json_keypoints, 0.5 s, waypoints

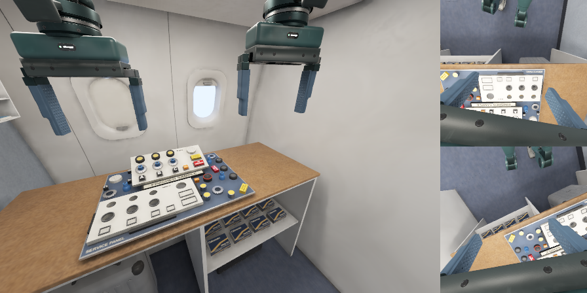R 375 -181 460, 0 0 -100, 0 100 0, 110. L 399 119 438, 0 0 -100, 0 100 0, 110. Base. Head -13 24. Camera 119 -21 505, 89 -20 -40, -22 -98 0
{"right": {"points": [374.9, -181.3, 580.4, 375.0, -246.1, 460.3, 375.0, -116.1, 460.5]}, "left": {"points": [399.1, 118.7, 558.3, 399.2, 183.8, 438.4, 399.3, 53.8, 438.3]}, "base": [0.0, 0.0, 0.000], "head": [-0.222, 0.416]}

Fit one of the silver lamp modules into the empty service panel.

{"right": {"points": [375.1, -180.9, 580.7, 375.2, -245.8, 460.6, 375.1, -115.8, 460.7]}, "left": {"points": [399.0, 119.0, 558.1, 399.0, 184.0, 438.1, 399.2, 54.0, 438.2]}, "base": [64.2, 73.3, -0.268]}
